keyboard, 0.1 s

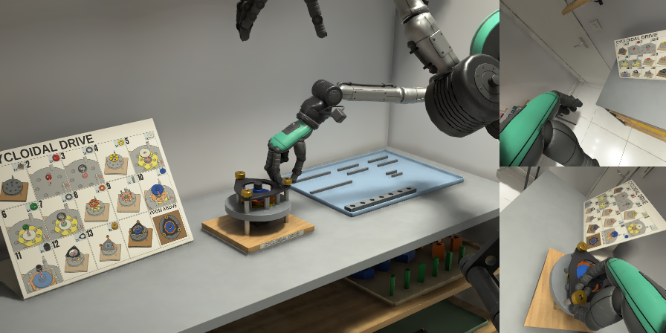R 86 642 1712, 0 100 0, -94 0 -35, 17, tips 13 30 124, 24 63 125, 6 62 125, -10 40 60, -21 39 54. L 51 207 1199, 0 100 -1, 100 0 3, 96, tips 15 12 123, 21 -106 124, 4 -106 125, -13 -107 122, -28 -104 102. Base. Camera 1572, 0 34 94, 100 0 0

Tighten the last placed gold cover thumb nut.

R> e12 x15 thumb 1 0 -1 ring 0 1 -1 little 0 1 -1
